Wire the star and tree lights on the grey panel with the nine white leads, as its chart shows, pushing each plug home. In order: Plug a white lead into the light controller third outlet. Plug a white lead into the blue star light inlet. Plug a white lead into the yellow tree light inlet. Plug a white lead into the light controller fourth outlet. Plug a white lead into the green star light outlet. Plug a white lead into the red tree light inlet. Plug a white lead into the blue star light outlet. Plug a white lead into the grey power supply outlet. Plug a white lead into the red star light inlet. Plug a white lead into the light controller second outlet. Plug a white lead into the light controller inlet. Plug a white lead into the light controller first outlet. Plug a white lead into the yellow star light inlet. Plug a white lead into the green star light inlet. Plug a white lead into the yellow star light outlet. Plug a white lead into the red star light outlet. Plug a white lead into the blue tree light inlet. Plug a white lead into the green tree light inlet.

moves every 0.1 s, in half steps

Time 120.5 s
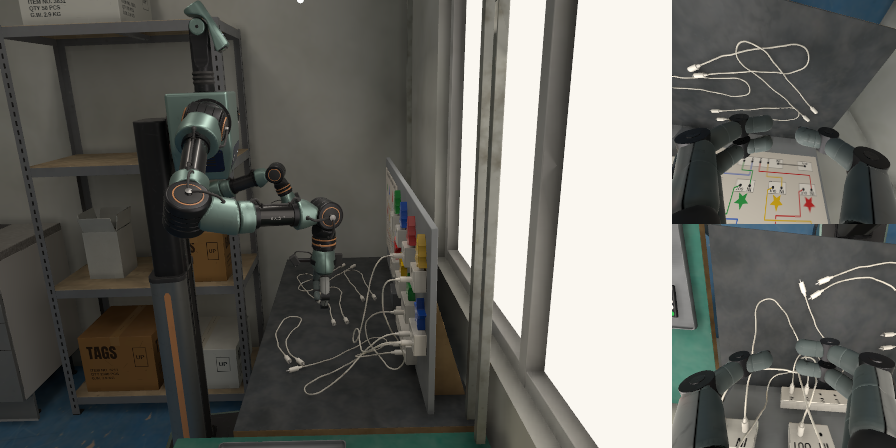C515 R488632537494600499488500599022t500480630i512519630m488519631e419562508 L467631709537593505489500599022t500520629i512481631m488481631e367593710

R479494618502500489500
R476496618504500475500
R474498615505500462500
R473498606507500455500
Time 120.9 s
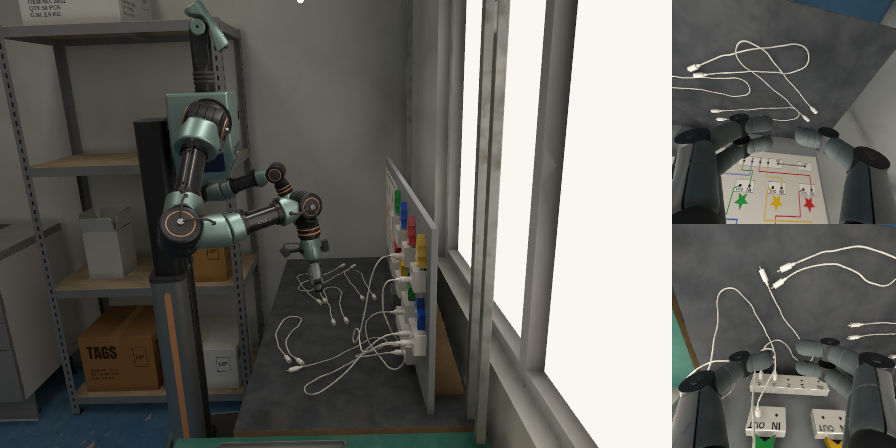C515 R485632560513599501488500599022t500480630i512519630m488519631e409578520 L467631709537593504489500599022t500520629i512481631m488481631e367593710

R475496595508500453500
R478496582505500459500
R483496572503500473500
R490496554501500487500
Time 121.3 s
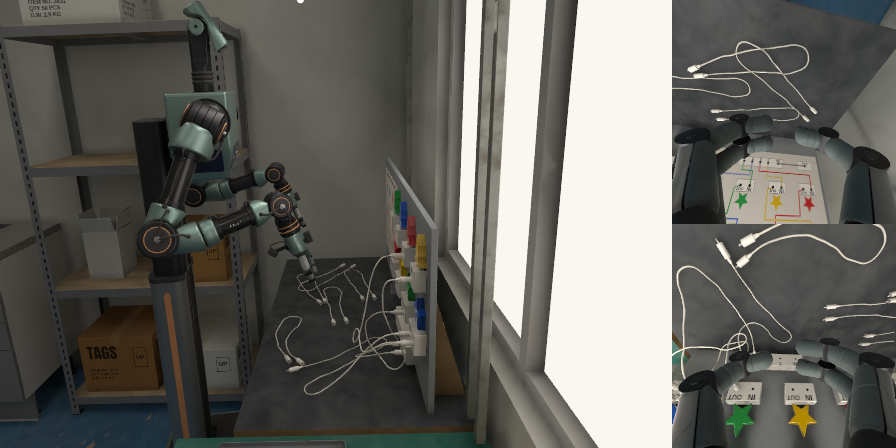C515 R481631576537593505488500599022t500480630i512519630m488519631e388590544 L466631709537593505489500599022t500520629i512481631m488481631e367593710

R497498530
hold
hold
hold
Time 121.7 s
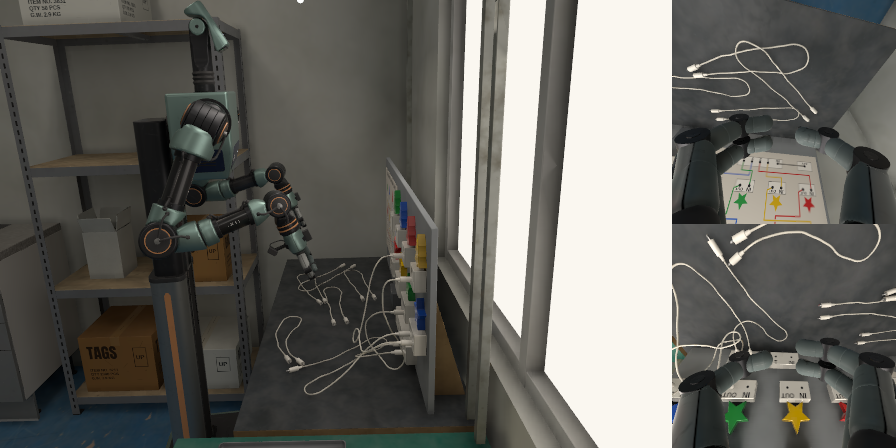C515 R481631579537593504488500599022t500480630i512519630m488519631e385593555 L467631709537593504489500599022t500520629i512481631m488481631e367593710

hold
hold
R500500503
R501502502
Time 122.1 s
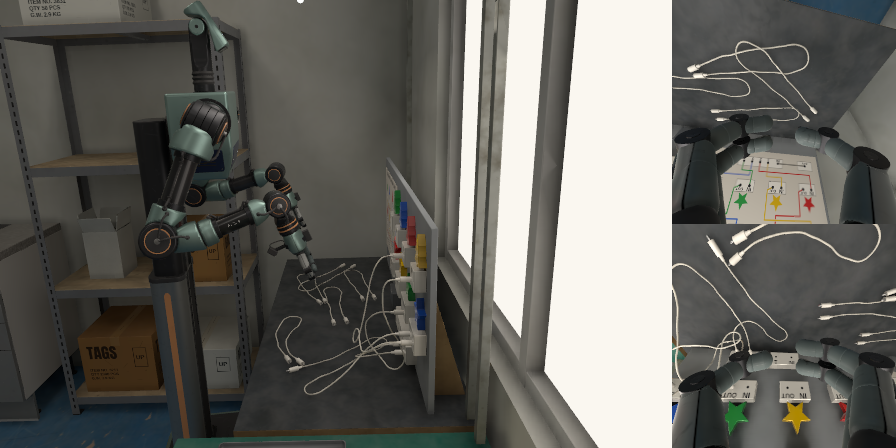C515 R481631579537593504488500599022t500480630i512519630m488519631e385593555 L466631709537593504489500599022t500520629i512481631m488481631e367593710

hold
hold
hold
B500499497
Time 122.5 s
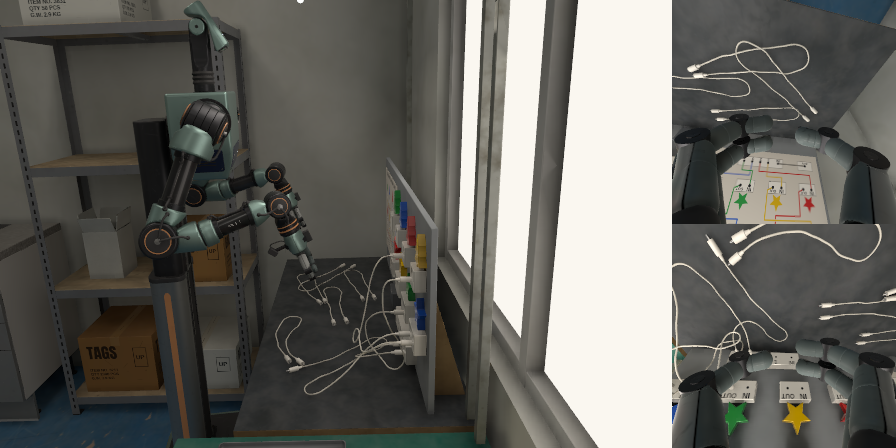C515 R481631579537593504488500599022t500480630i512519630m488519631e385593555 L466631709537593504489500599022t500520629i512481631m488481631e367593710

B498494488
B495487475
B491480460
B489474448
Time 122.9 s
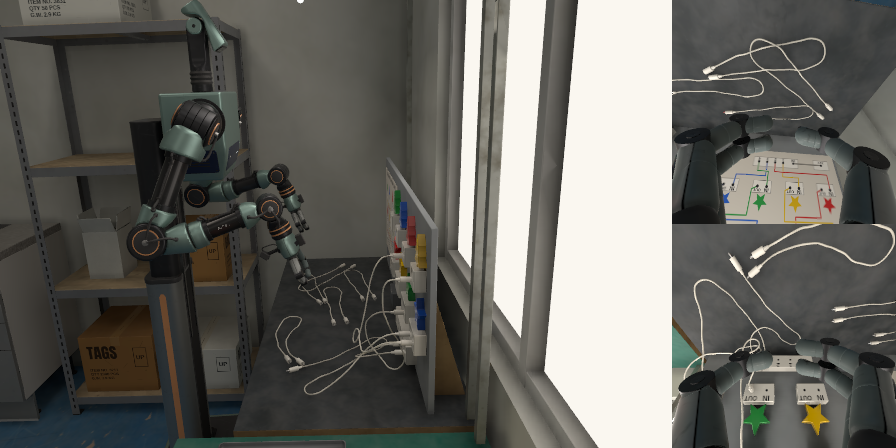C515 R475631566537593501497500600022t500480630i512519630m488519631e378593551 L471632697537593501497500600022t500520629i512481631m488481631e371593707

B487469436
B485465428
B483463423
B483462422
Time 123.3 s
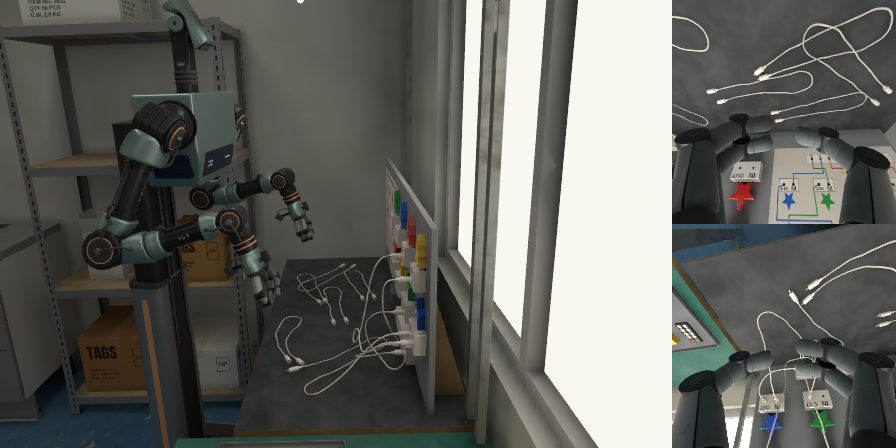C515 R454632535537593494517500599022t500480630i512519630m488519631e358593541 L477631664537593494518500598022t500520629i512481631m488481631e380593695

B483462422
B484464425
B485467432
B488472442
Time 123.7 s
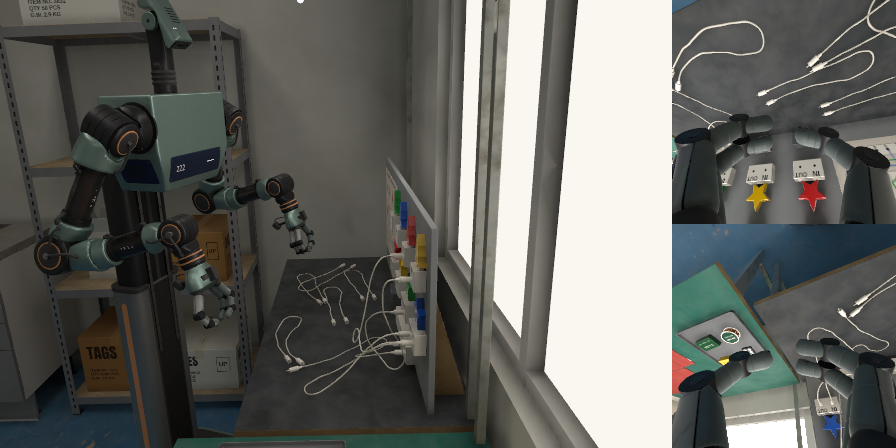C515 R427631509535593487536500593022t500480630i512519630m488519631e333593535 L475631631535593487537499593022t500520629i512481631m488481631e388593681

B490478454
B494484467
B497492483
hold
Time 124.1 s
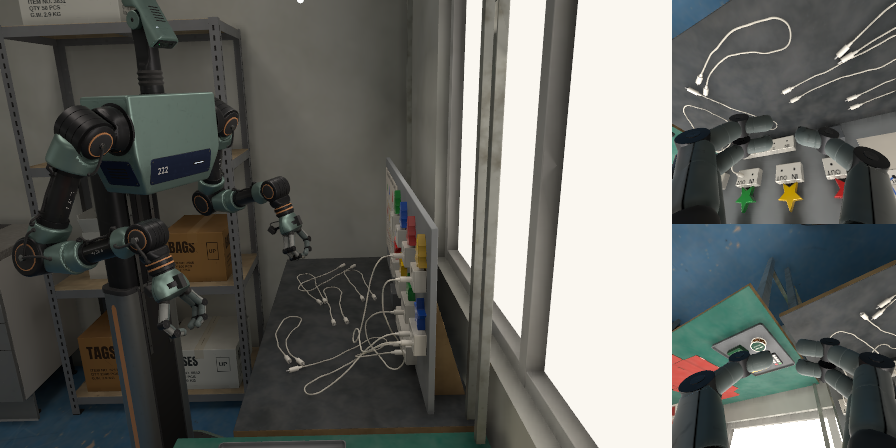C515 R415631501534593484544500590022t500480630i512519630m488519631e321593534 L473631618534593484545499590022t500520629i512481631m488481631e390593674

hold
hold
hold
hold
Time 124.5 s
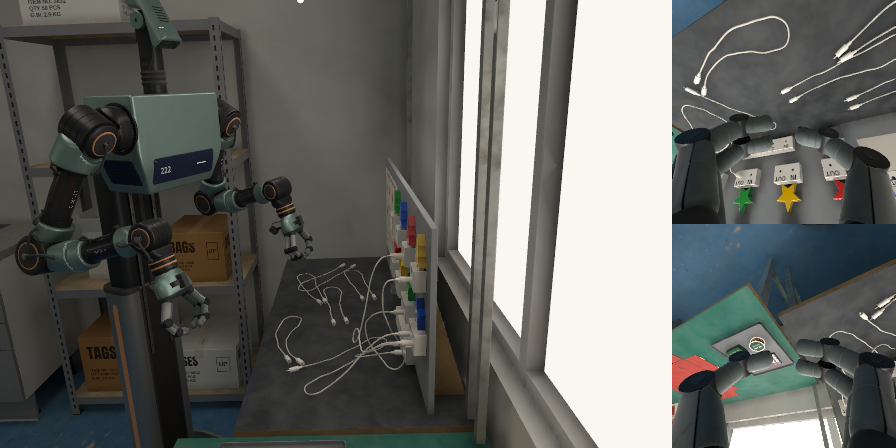C515 R416631502534593483544500590022t500480630i512519630m488519631e322593534 L474631619534593483544500590022t500520629i512481631m488481631e390593674

hold
R499504498 L497502500
R501514502e500514500 L501514502e500514500
R500528503e500532500 L501530502e501532502
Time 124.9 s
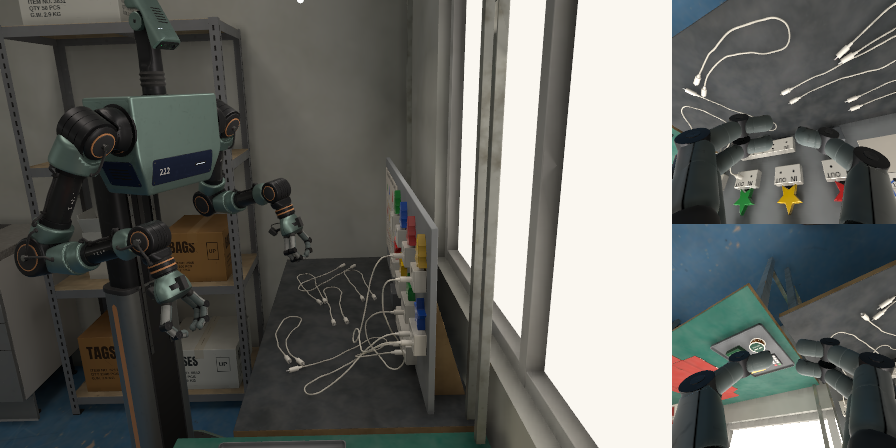C515 R416633501534593484544500590022t500480630i512519630m488519631e322594534 L473632619534593484544500590022t500520629i512481631m488481631e390593674

R498540501e500544500 L500542500e501544502
R500552500e500546503 L500552500e496546498
R500554500e499544506 L499554498e495544496
R498550501e500544503 L497548500e496544498
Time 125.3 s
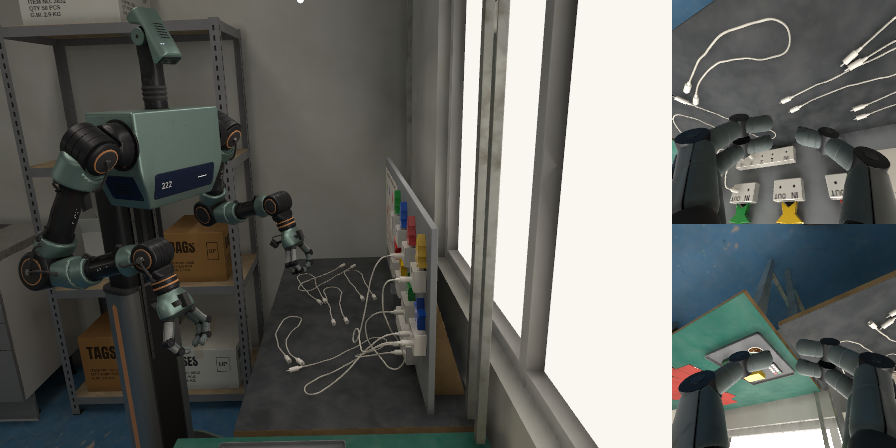C515 R416644502534593484544500590022t500480630i512519630m488519631e322603535 L473644619534593483544500590022t500520629i512481631m488481631e390603673

R498542501e500544500 L498542501e500544500
R500540500e499544498 L500540500e501544502
R500542500e500544500 L500542500e500544500
R500544500e500544500 L500544500e500544500
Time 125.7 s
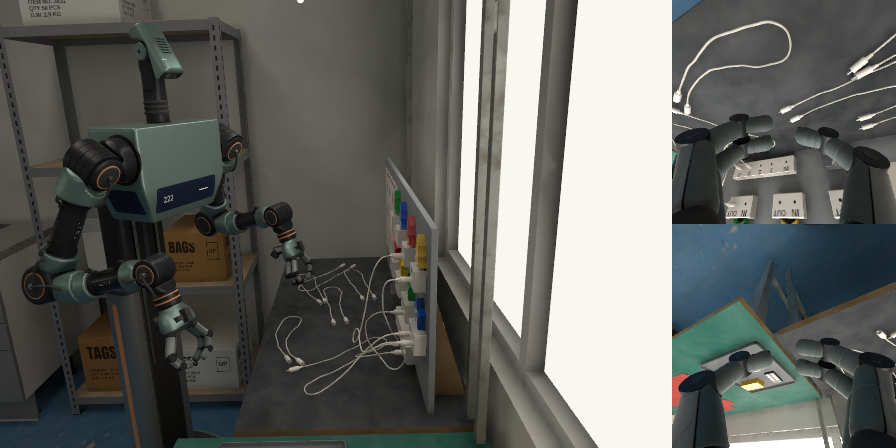C515 R416653502534593483544500590022t500480630i512519630m488519631e321612535 L473653619534593483544500590022t500520629i512481631m488481631e389612673

R500542500e500542500 L500542500e500542500
R498540501e500542500 L500540500e500542500
R498536501e499542498 L498538501e501542502
R498532501e501544494 L498532501e505544504
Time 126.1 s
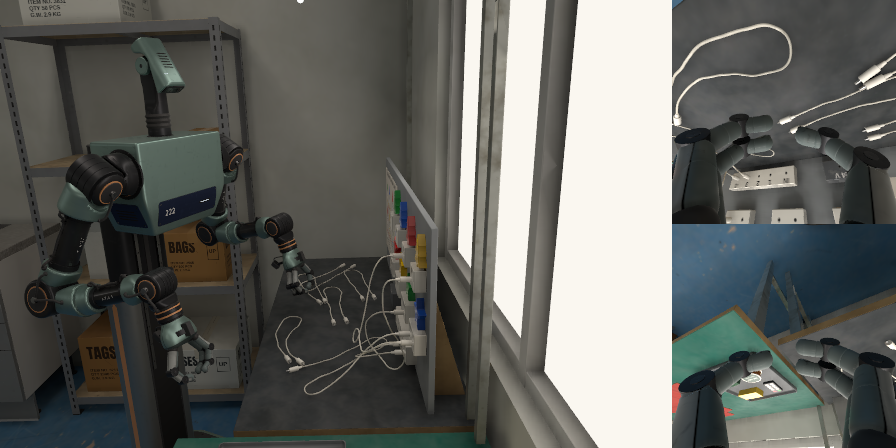C515 R415661502534593484544500590022t500480630i512519630m488519631e321620535 L473662619534593484544500590022t500520629i512481631m488481631e390620673

R500518500e501532492 L498516501e505532504
L500504500
hold
hold
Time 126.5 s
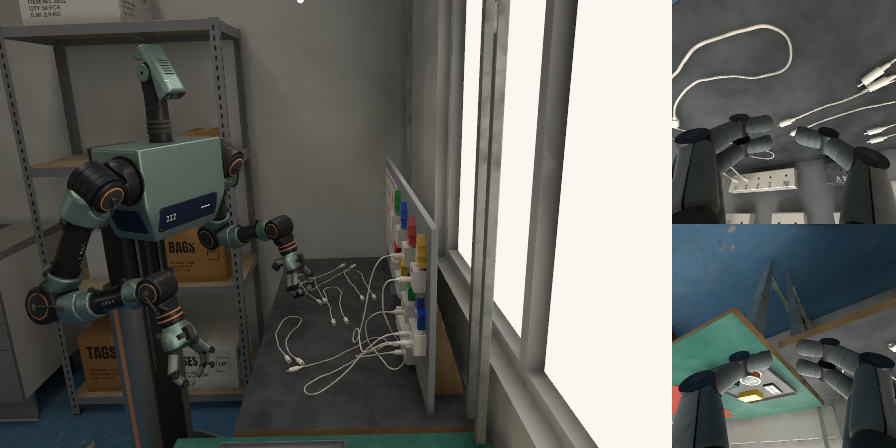C515 R416663502534593484544500590022t500480630i512519630m488519631e322625534 L473663619534593483544500590022t500520629i512481631m488481631e390625674

hold
hold
L514504517500506500500
L529506533503512500500
L541506547504520502500
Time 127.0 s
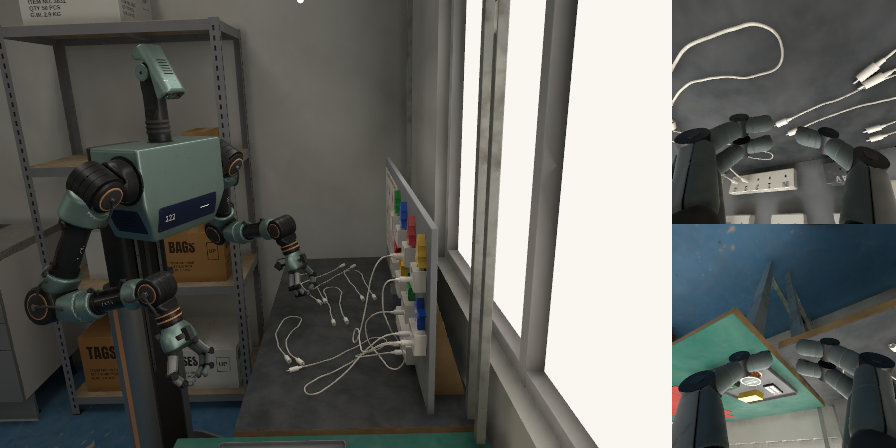C515 R415663501534593484544500590022t500480630i512519630m488519631e322625534 L475663621534593483547499588022t500520629i512481631m488481631e398621684

L545506549504524502500
L547506552506528501500
L550508555508532501500
L554508562511540505500
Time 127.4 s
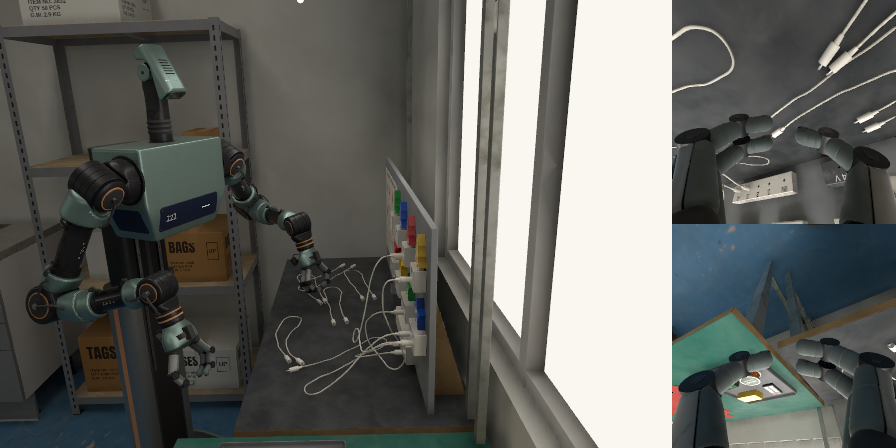C515 R416663502534593483544500590022t500480630i512519630m488519631e321625534 L486665633528594481564496577022t500520629i512481631m488481631e420603706

L562508569517546507500
L570508573523550508500
L574512572521552505500
L576516568514552499500
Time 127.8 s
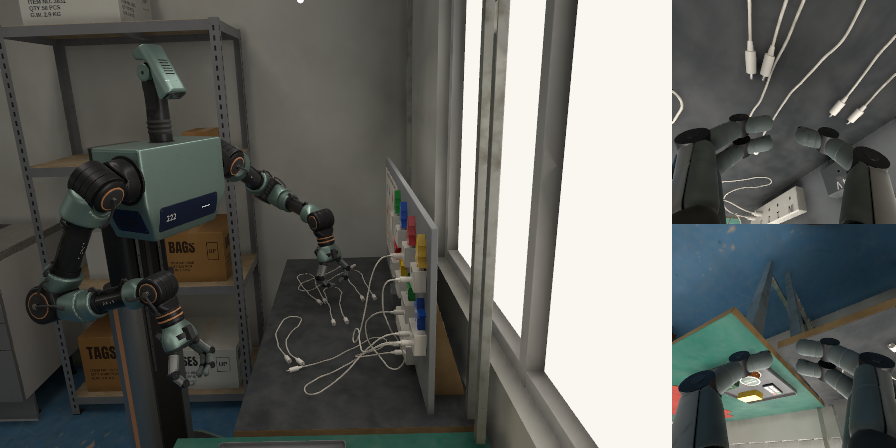C515 R416663502534593483544500590022t500480630i512519630m488519631e321625534 L498667645519597485584492554022t500520629i512481631m488481631e434592710

L576522558504548495500
L576526544493540490500
L567526528490530490500
L553524511494522492500
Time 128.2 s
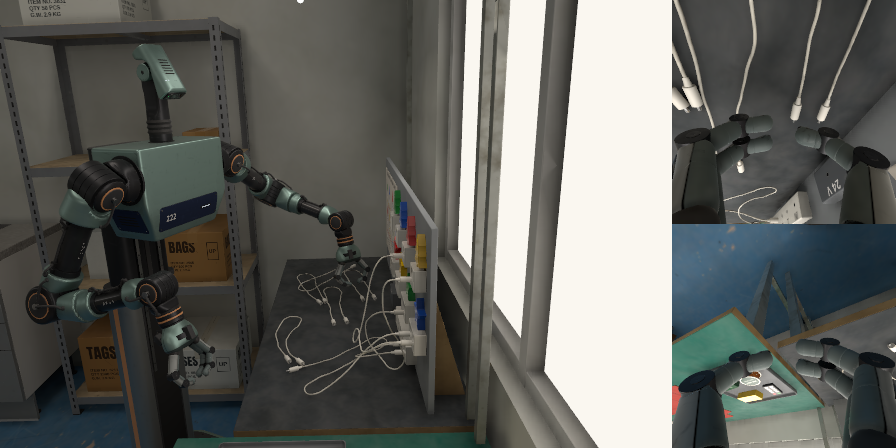C515 R416663502534593483544500590022t500480630i512519630m488519631e322625534 L514672656517596480596488526022t500520629i512481631m488481631e438596706

L527516500
L509506499500504497500
hold
R497498500
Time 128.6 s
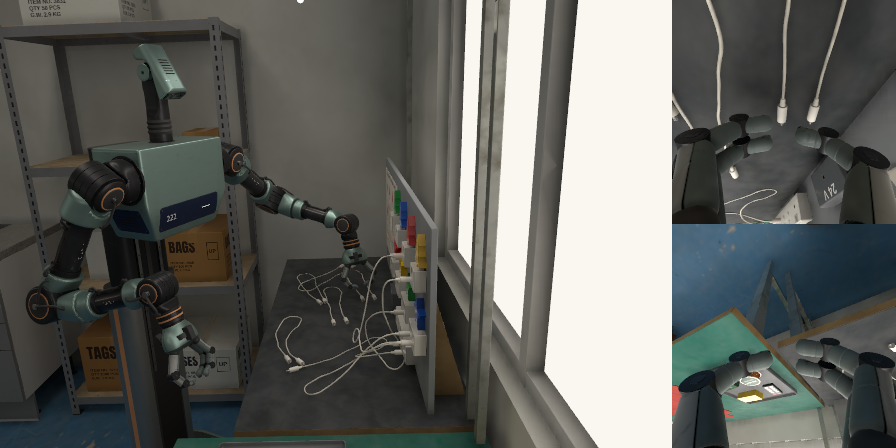C515 R416663502534593483544500590022t500480630i512519630m488519631e322625534 L520675657518596477597486519022t500520629i512481631m488481631e438601702

hold
hold
hold
L499496498
hold
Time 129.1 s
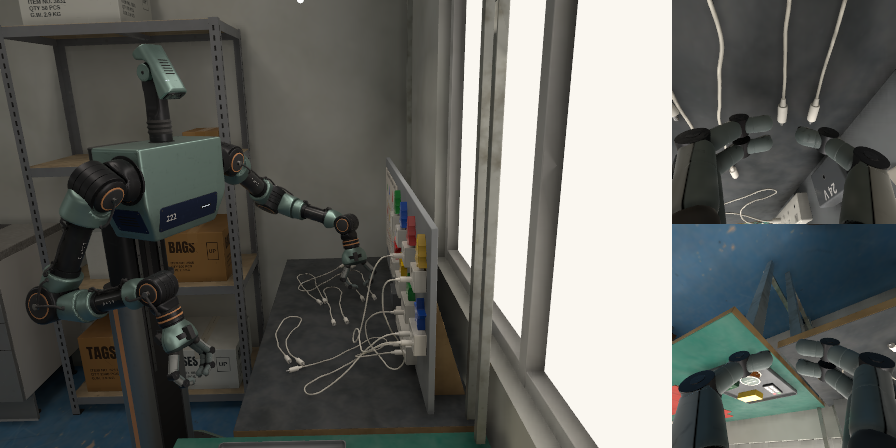C515 R416663502534593483544500590022t500480630i512519630m488519631e322625534 L519675657518596477597486519022t500520629i512481631m488481631e438601702

hold
hold
L500518500500502500500
L502538499
L500546497
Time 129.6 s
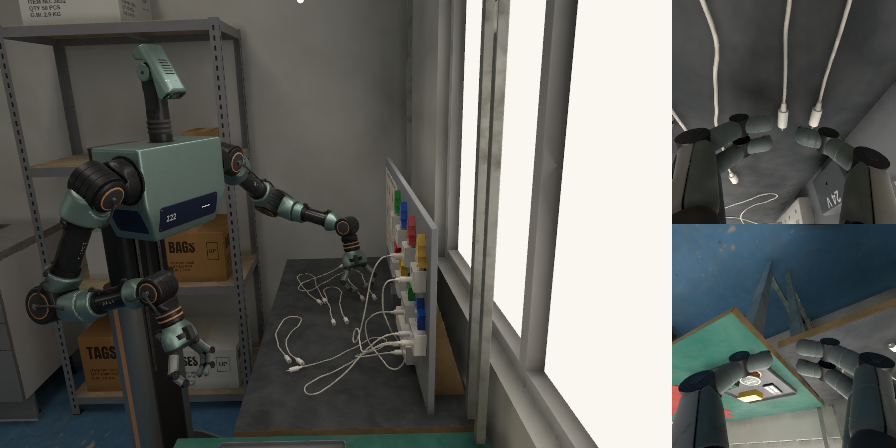C515 R416663502534593483544500590022t500480630i512519630m488519631e322625534 L520679657518596477597486518022t500520629i512481631m488481631e438604700

L499540498
L498528501
L498518501
hold
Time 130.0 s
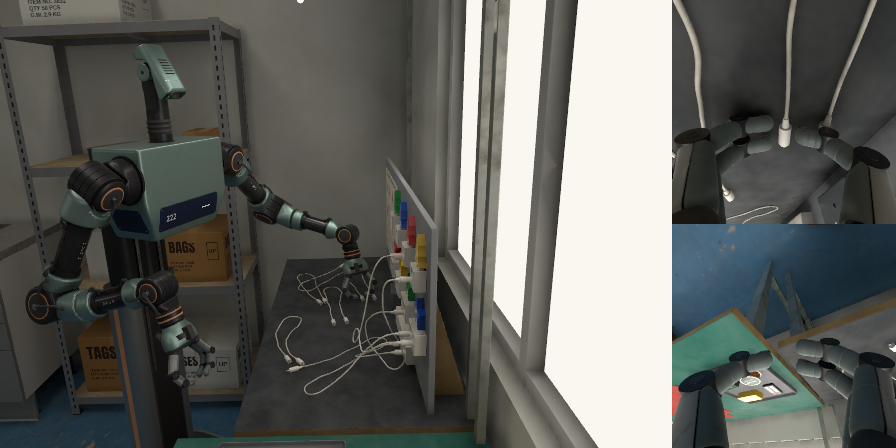C515 R416663502534593483544500590022t500480630i512519630m488519631e322625534 L520685657518596477597486518022t500520629i512482630m488481631e437609696

hold
hold
Lt500495500i500503502m500504500
Li500503501m500505500
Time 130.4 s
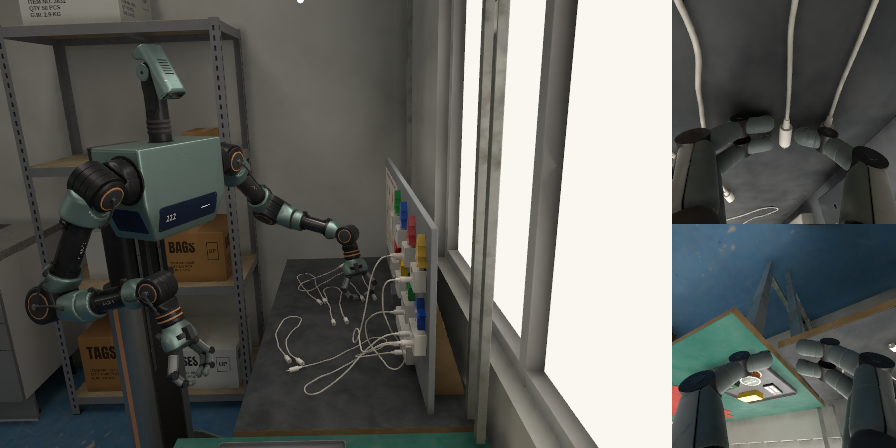C515 R416663502534593484544500590022t500480630i512519630m488519631e322625534 L520685657518596477597486518018t500518629i512483629m488483631e437609695

L498504501500500500500t500495500i500504501m500505500
Lt500496500i500504501m500505500
Lm500505500
L500502500t500502500i500503502m500505500
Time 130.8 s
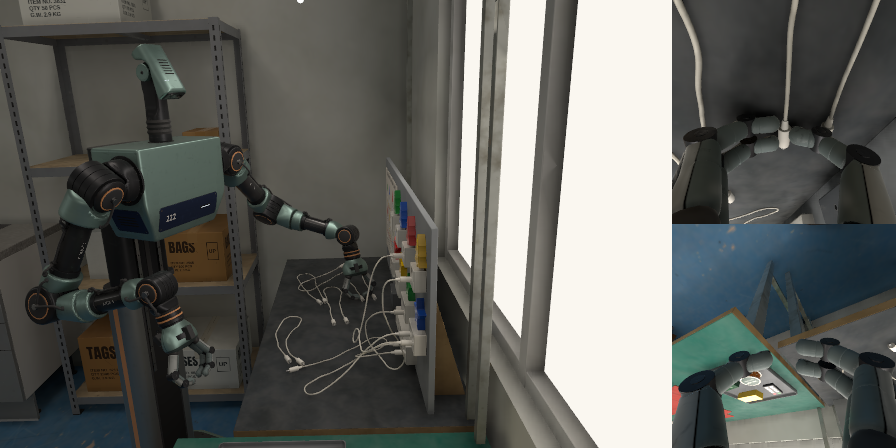C515 R416663502534593484544500590022t500480630i512519630m488519631e322625534 L520685657518596477597486518008t500513629i512488629m488489631e437609695

Li500503502m500505500
Li500503502m500500499
Li500504501
Li500504501m500498500
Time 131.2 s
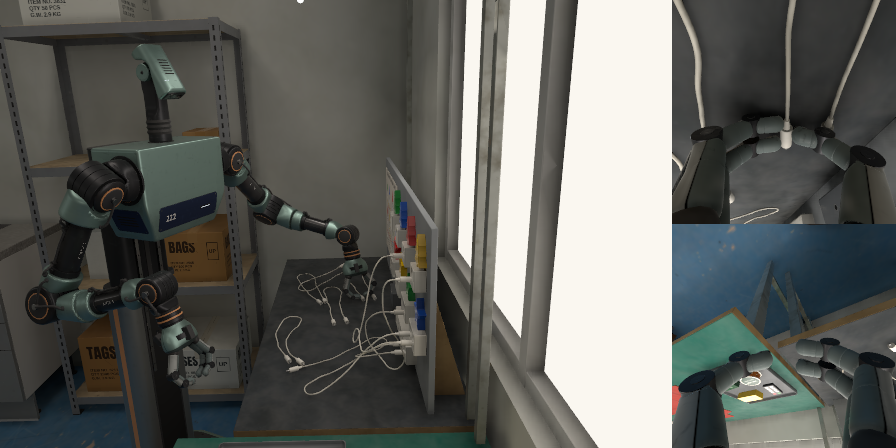C515 R416663502534593484544500590022t500480630i512519630m488519631e322625534 L520685657518596477597486518008t500516630i512493629m488490630e437609695

Li500504501
Lt500495498i500501500m500503499
Lt500487493i500505496m500509495
Lt500481488i500510493m500514491
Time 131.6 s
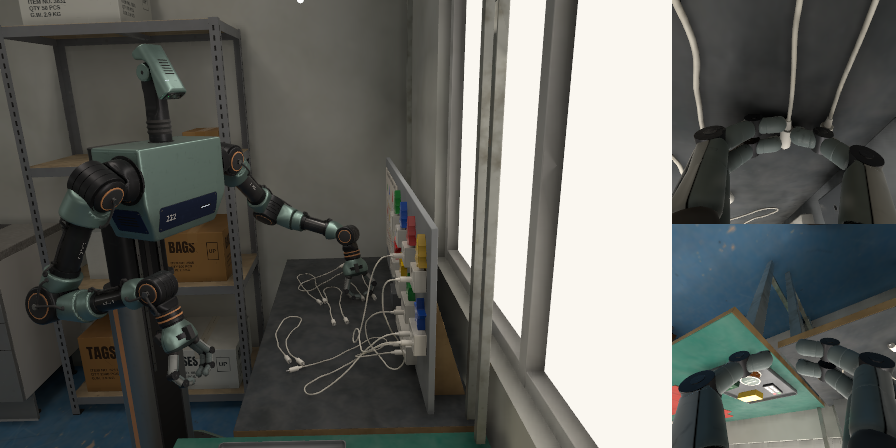C515 R416663502534593483544500590022t500480630i512519630m488519631e322625534 L520685657518596477597486518006t500515629i512494629m488490630e437609695

L498500501t500480487i500513491m500515491
L497494500t500480486i500515490m500516490
L497484500t500480486m500517490
L497472500t500481487i500515491m500516491
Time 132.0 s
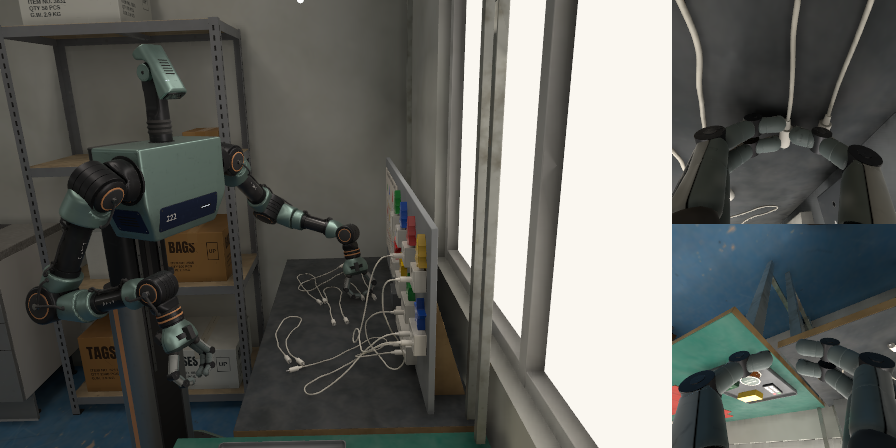C515 R416663502534593483544500590022t500480630i512519630m488519631e322625534 L520684657518596477597486518005t500514630i512494630m488490631e437608696

L498462501t500485489i500512492m500513492
L498458501t500484489i500512493m500514492
L499460498
L497474500
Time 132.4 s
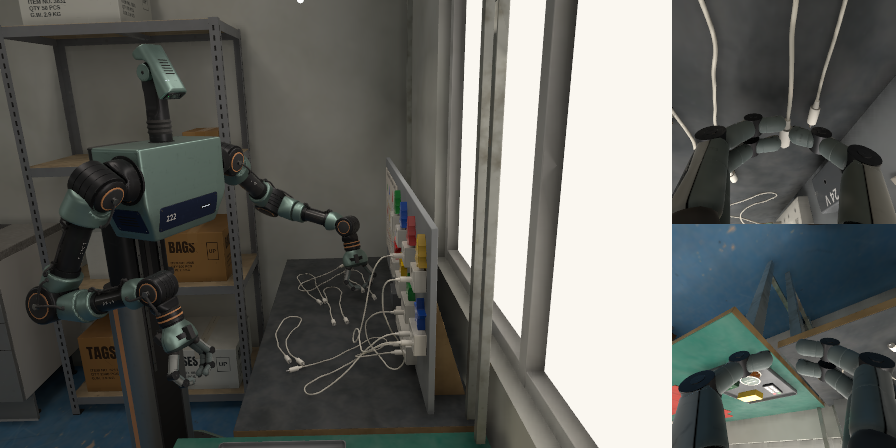C515 R416663502534593483544500590022t500480630i512519630m488519631e322625534 L520676657518596477597486518005t500514630i512494631m488490631e438603700

hold
hold
hold
hold
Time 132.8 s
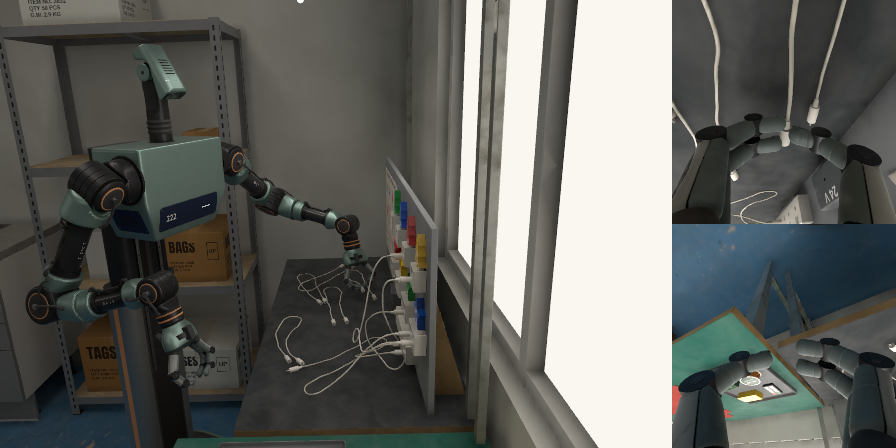C515 R416663502534593483544500590022t500480630i512519630m488519631e322625534 L520676657518596477597486518004t500513630i512494631m488491630e439602701

L499470498498486501500
L499444498500470503500
L499424496498452504500
L496426488496442505500
